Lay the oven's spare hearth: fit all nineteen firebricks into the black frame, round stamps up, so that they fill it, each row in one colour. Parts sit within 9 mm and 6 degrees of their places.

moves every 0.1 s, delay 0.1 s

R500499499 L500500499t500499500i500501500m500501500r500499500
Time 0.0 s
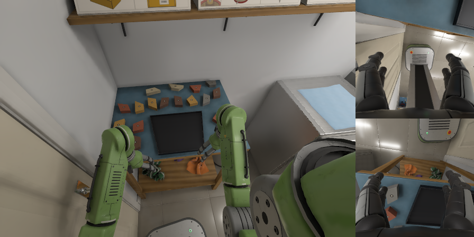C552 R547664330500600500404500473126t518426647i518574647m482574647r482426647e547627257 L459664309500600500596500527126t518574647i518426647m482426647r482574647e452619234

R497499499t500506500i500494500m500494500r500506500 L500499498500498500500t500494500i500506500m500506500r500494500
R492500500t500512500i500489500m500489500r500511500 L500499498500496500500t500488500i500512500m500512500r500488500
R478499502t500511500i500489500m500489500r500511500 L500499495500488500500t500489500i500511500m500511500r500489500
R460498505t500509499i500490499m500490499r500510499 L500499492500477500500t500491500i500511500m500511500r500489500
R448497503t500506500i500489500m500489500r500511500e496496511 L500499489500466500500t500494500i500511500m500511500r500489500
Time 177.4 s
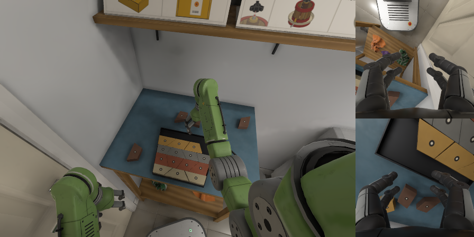C552 R530665369497600497403497476071t518456646i518543647m482543647r482457647e542622297 L440666276500600500404500473058t519537646i518463647m482464646r482537647e457629206

R521499549502501501500
R524500547502501501500
R528500545502501501500e512471537 Le500501501
R529500540502501501500
R526500532502501501500
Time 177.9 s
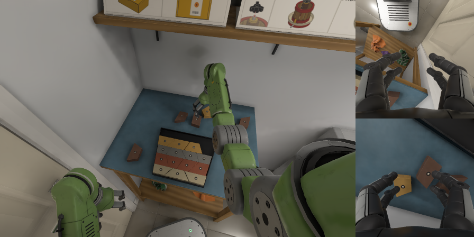C552 R542666392496600497403495477071t518456646i518543647m482543647r482457647e545613315 L440666276500600500404500473058t519537646i518463647m482464646r482537647e457630205

R520501522
R512500512
R505500504
hold
hold
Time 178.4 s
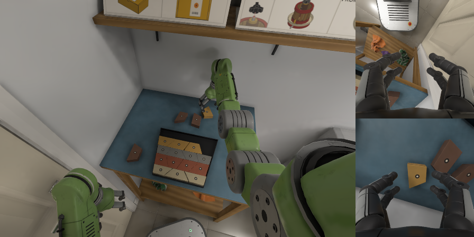C552 R549667400495600498403495478071t518456646i518543647m482543647r482457647e549605324 L440667276500600500404500473058t519537646i518463647m482464646r482537647e457630205

hold
hold
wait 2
R500498498
hold
hold
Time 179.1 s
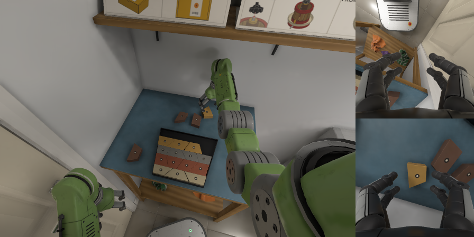C552 R549667400495600499403495478071t518456646i518543647m482543647r482457647e549605324 L440667276500600500404500473058t519537646i518463647m482464646r482537647e457630205

R499499498
hold
hold
R498499498t500501500i500499500m500499500r500501500
R496500498t500508499i500489499m500489499r500511499
R496501498500501500500t500502500i500498500m500498500r500502500
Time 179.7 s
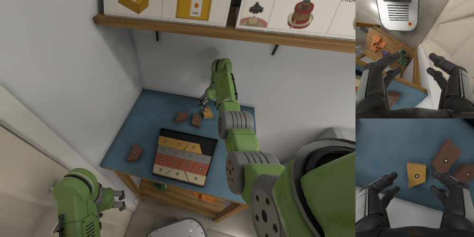C552 R549666400495600499403495478070t518457646i518543647m482543647r482457647e549606324 L440667276500600500404500473058t519537646i518463647m482464646r482537647e457630205

R497504498t500505500i500493500m500493500r500507500
R498512498t500500501i500502501m500502501r500498501
R499519498i500501500m500501500r500499500
R500522499t500499500
R501520499
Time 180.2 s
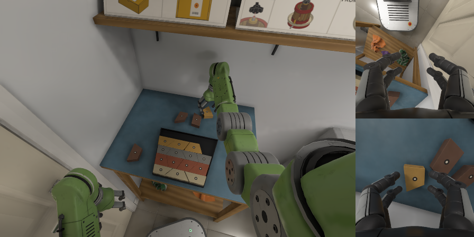C552 R547672400495600498402495479061t518461647i518538647m482538647r482462647e549607324 L440667276500600500404500473058t519537646i518463647m482464646r482537647e457630206

R500514499
R500508498t500503500i500497500m500497500r500503500
Rt500509500i500492500m500491500r500509500
Rt500510500i500495500m500489500r500511500
Rt500505500i500501500m500495500r500505500
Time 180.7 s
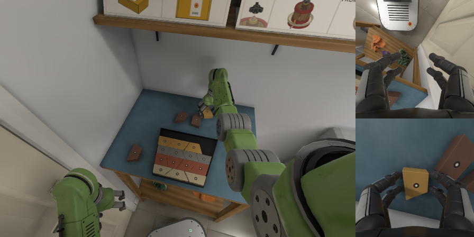C552 R548679400495600499402495479055t518465647i518535646m482536647r482464647e549609324 L440667276500600500404500473058t519537646i518463647m482464646r482537647e457630205

Rt500501500i500499500m500499500r500501500
Rt500512497i500483496m500483496r500516496
Rt500522493i500467490m500468489r500531490
Rt500528489i500460484m500459483r500538484
Rt500526491i500464487m500463486r500536486
Rt500524492i500466488m500465487r500533487
Rt500523493i500468489m500467489r500532489
Rt500522493i500469490m500468489r500530489
Rt500521493i500470490m500469490r500529490
R500498499m500470490
R500494499t500520494i500471491
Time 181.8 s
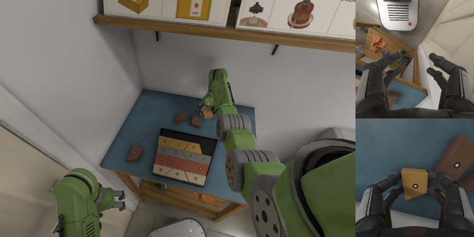C552 R548679400495600499402495479046t518470646i518531646m482532646r482470646e549609324 L440667276500600500404500473058t519537646i518463647m482464646r482537647e457630205

R500488499
R500477499
R500469498
R499472496500498500500
R498483490500495500500
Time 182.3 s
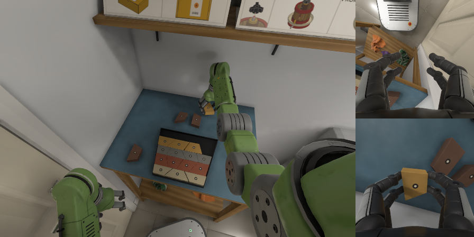C552 R548669400495600499402495479046t518470646i518532646m482532646r482470646e549608323 L440667276500600500404500473058t519537646i518463647m482464646r482537647e457630205

R497490478500488500500
R496494464500480500500
R495497450499473500500
R494498441499468500500
R493499436499465500500
